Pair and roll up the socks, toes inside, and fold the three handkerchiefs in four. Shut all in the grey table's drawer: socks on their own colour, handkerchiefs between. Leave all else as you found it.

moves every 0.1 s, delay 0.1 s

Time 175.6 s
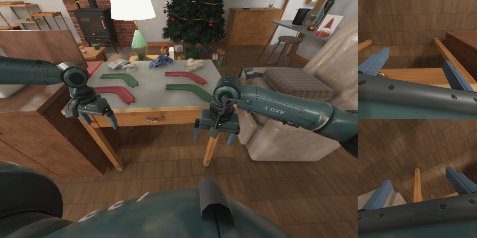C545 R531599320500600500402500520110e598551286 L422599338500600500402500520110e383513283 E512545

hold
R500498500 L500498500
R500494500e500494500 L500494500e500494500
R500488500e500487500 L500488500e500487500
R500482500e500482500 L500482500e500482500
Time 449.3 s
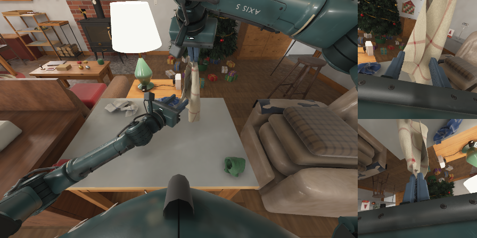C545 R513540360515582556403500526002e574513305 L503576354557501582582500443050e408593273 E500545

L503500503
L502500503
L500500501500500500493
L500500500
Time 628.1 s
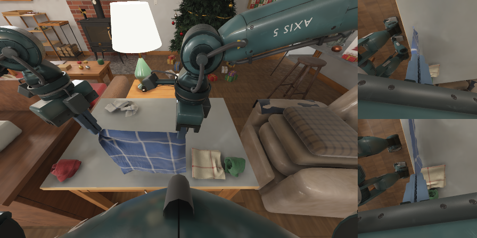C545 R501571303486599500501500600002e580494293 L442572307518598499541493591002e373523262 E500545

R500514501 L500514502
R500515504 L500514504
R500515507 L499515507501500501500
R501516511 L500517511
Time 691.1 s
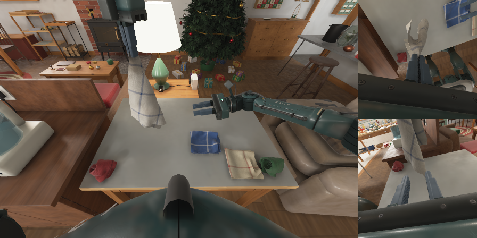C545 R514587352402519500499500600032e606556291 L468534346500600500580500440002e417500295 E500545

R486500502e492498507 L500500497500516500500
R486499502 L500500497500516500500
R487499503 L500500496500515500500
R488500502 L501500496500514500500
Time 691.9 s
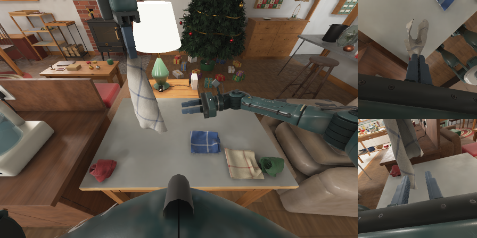C545 R502587353402518499499500600032e599557296 L468533343500600500546500411002e415501295 E500545

R491499501 L501499498500510500500
R492499501 L501500498500509500500
R494500501 L500501498500507500500
R495500501 L500500498500505500500
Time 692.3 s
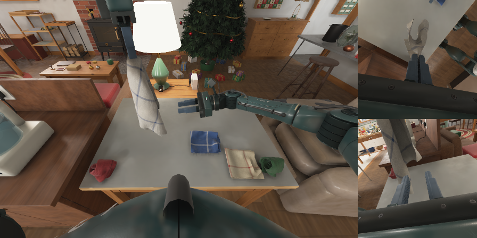C545 R499587354402518499499500600032e597557297 L469533342500600500531500405002e415499294 E500545

L500499499500503500500
hold
hold
hold
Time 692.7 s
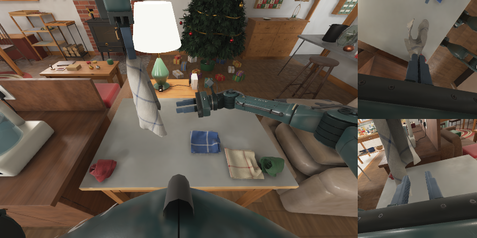C545 R497587354402518499499500600032e596557298 L468533341500600500526500404002e414500294 E500545

hold
hold
hold
hold
hold
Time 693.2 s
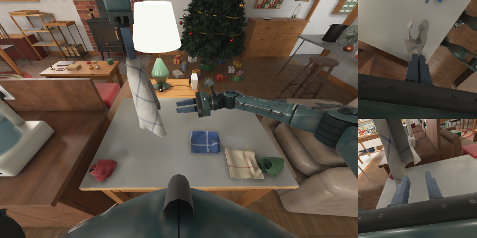C545 R497587354402518499499500600032e596557297 L468533341500600500526500404002e414500294 E500545

hold
hold
hold
hold
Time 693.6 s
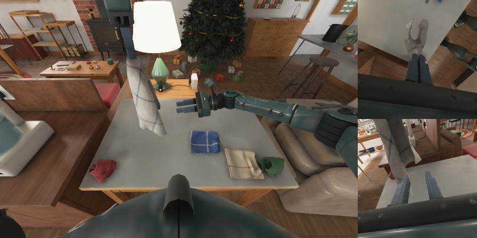C545 R498587354402518499499500600032e596557297 L468533341500600500526500404002e414500294 E500545

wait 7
R494500499500503501500
R489500497500506502500
R485499495500509502500
R483499494500509501500
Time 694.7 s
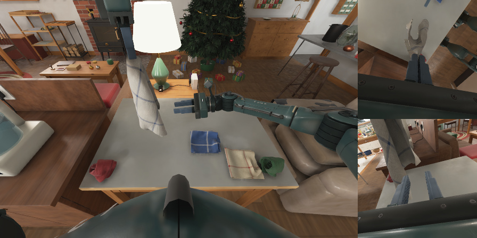C545 R494586353401516505505500600032e597558297 L468533341500600500526500404002e414500294 E500545

R483499495501508501500
R483500497501507501500
R483501499500505501500
R483501501
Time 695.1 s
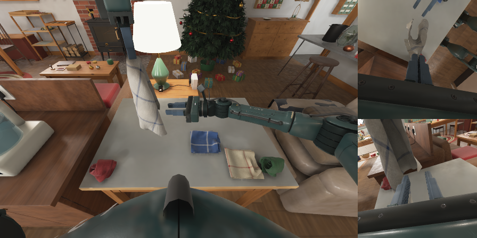C545 R487586352402514517517500599032e597561296 L468533342500600500526500404002e414500294 E500545

R483502502500501500500
R484503504
R485503504500501500500
R486502504
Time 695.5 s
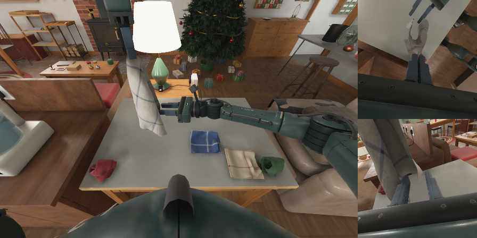C545 R480587353403514518519500598032e592563298 L468533341500600500526500404002e414500294 E500545

R489502503500501500500
R491501502500501500500
hold
hold
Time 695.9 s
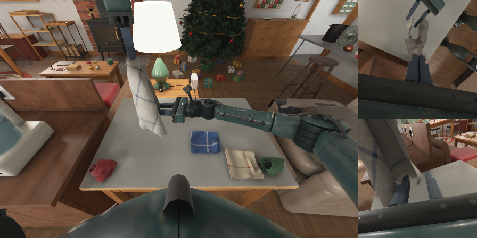C545 R475588354403514520520500598032e587564300 L468533341500600500526500404002e414500294 E500545

R500500500
hold
R500500500500500500493
hold
R500500500500500500493
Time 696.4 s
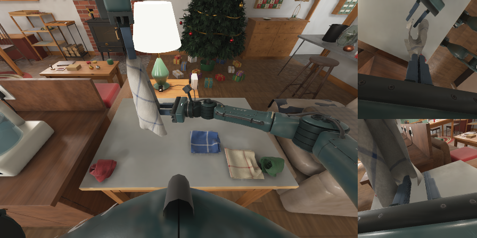C545 R475588354403514520520500598025e587564300 L468533341500600500526500404002e414500294 E500545

R500500500500500500493
R500500500500500500493
R500500500500500500493
R500500500500500500495
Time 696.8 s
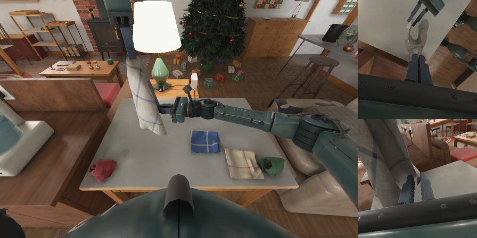C545 R475588354403514520520500598011e587564300 L468533341500600500526500404002e414500294 E500545

R500500500500500500496
R500500500500500500497
hold
R500500500500500500497
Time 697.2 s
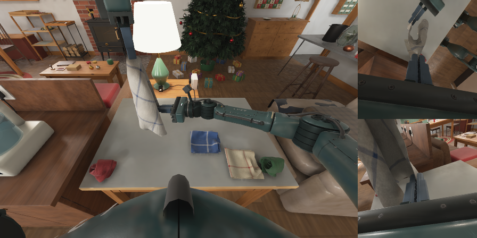C545 R475588354403514520520500598002e587564300 L468533341500600500526500404002e414500294 E500545

hold
hold
R500500500500500500504
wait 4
R506497498499499496500 L495502498500501500500
R513493495498497491500 L489505497500502500500
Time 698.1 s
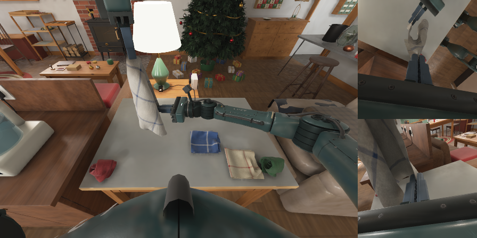C545 R475588354403515520520500598002e587564300 L468533341500600500526500404002e414500294 E500545

R519490492498495487500e512449508 L485507496500503500500
R522489491498494485500 L483507495500503500500
R524488491498494484500 L481507494500503500500
R524487490498494482500 L480508494499504500500
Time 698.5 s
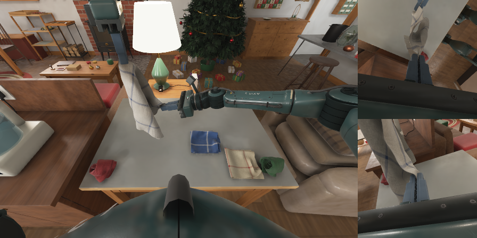C545 R483584350407534512513500599002e592545302 L462536339500600500522500403002e408502292 E500545

R523486489498494482500 L480509494499504500500
R521486488498495482500 L482510493500504500500
R518487488498496482500 L485509493500503500500
R514487487499496483500 L488509493500503500500
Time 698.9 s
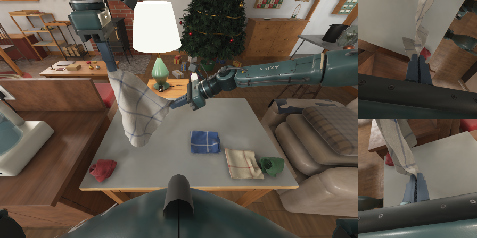C545 R493578345418558504505500600002e593522300 L453540337500600500516500401002e400505288 E500545

R510487487499497484500 L490510492500503500500
R507488486499498485500 L492510490500503500500
R506486484500499484500 L494511488500503500500
R506486482500499484500e483465486 L495512487500504499500
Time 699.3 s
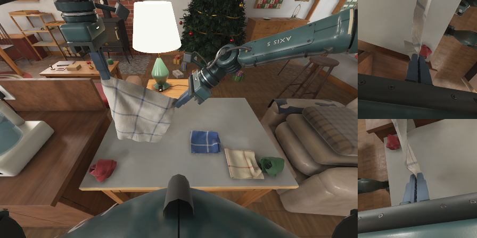C545 R498573339434575501502500600002e587503296 L449545333500600500512500401002e395508285 E500545

R505485481500499484500e485471486 L494512486500504499500
R505486480499499484500e485475487 L494512485500503499500
R504486479499499484500e485478487 L495513485500503499500
R504486480500499485500e487482488 L496513485500503498500
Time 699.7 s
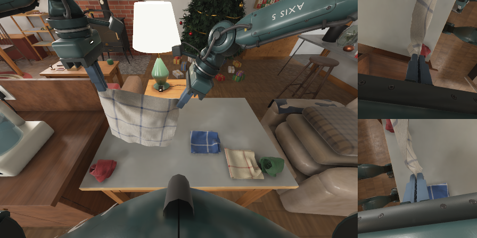C545 R500566330458591500501500600002e579487288 L447551326502600500506500400002e388512280 E500545

R504487481500499486500e488485490 L496512485500503498500
R503488482500499487500e489488491 L496511486
R502489484500499488500 L497510487499502499500
R502491486499500490500 L497509489499502499500e492503491
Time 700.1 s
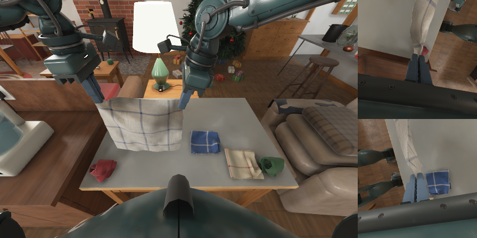C545 R502561323474597501500499600002e575482285 L445555320504600500503500400002e384514277 E500545

R502492489499500492500 L498507491500502499500
R502494491500499494500 L498506493
R501497495500500496500 L499503496500501500500
L500501499
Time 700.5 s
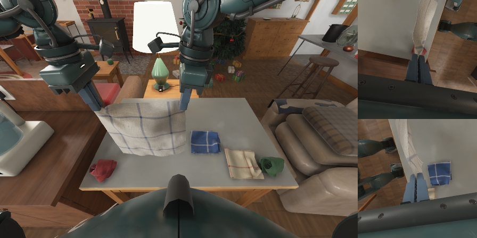C545 R503558318486599500499500600002e570478281 L444559316505600500501500400002e381516274 E500545

hold
hold
hold
hold
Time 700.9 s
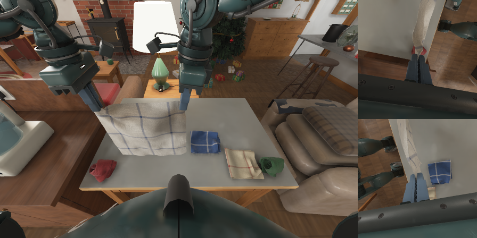C545 R503558318486599500500500600002e570478281 L444559316505600500500500400002e381516274 E500545

hold
hold
hold
hold
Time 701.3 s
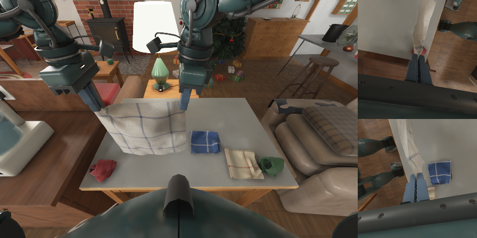C545 R503558318486599500500500600002e570478281 L444559316505600500500500400002e381516274 E500545

hold
hold
hold
hold
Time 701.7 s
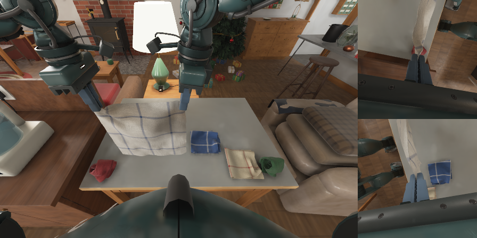C545 R503558318486599500500500600002e570478281 L444559316505600500500500400002e381516274 E500545

hold
hold
hold
hold
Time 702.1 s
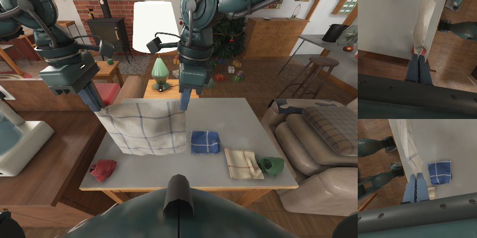C545 R503558318486599500500500600002e570478281 L444559316505600500500500400002e381516274 E500545

hold
R500502492498499500500 L500502493498500500500
R500503484496499500500 L500503484496500500500
R500504478495500500500 L499504478495500500500
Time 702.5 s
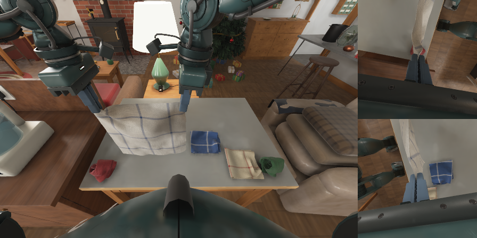C545 R503559316486599498499502600002e570478281 L444559314505600498501498400002e381516274 E500545

R500505475494500500500 L499505475494500500500
R500506472492500500500 L499506472492500500500
R500506470491500500500 L500506470491500500500
R500506468492500500500e502499498 L500506469492500500500
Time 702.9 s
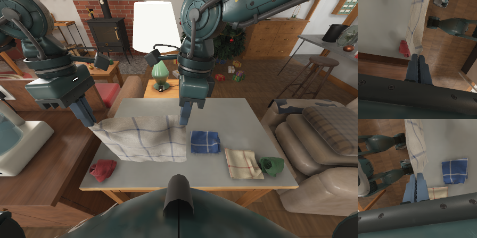C545 R503561305487598488499512599002e572478280 L444561303505599488501488401002e378518271 E500545

R500507468492500500500e501499498 L500507468492500499500
R499507469492500500500e502501500 L499508469492500499500
R499508471492500500500e502502502 L499508472492500500500
R500509475493500500500e501502503 L500508475493500500500
